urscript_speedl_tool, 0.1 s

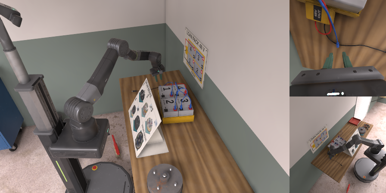R 57 930 1440, 10 98 19, -91 17 -38, 30. Base. Camera 1013, -4 61 79, 100 6 0

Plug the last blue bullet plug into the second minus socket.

speedl(in_tool([0.002, 0.006, 0.097, -0.06, -0.10, 0.12]), a=5)
rq_move(186)
set_base([0.000, 0.000, 0.00])
